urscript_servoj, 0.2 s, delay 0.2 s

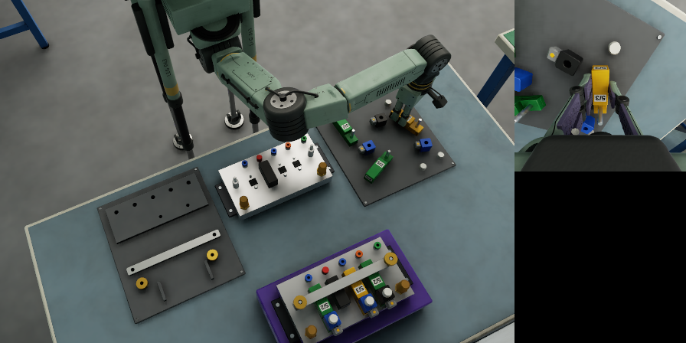R joints -1 109 -87 92 -71 92 71, 577 400 34, 0 0 -100, -39 92 0, 26. Torso joints 574. Base. Camera 1079 -246 1149, -41 17 -90, 41 91 -2
servoj([-0.0095, 1.8942, -1.5104, 1.6071, -1.2449, 1.6125, 1.2375])
rq_move(201)
set_torso([0.574])
set_base([0.000, 0.000, 0.0000])

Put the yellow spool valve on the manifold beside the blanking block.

servoj([-0.0073, 1.9137, -1.4922, 1.5946, -1.2260, 1.6327, 1.2307])
rq_move(254)
set_base([0.000, 0.000, 0.0001])
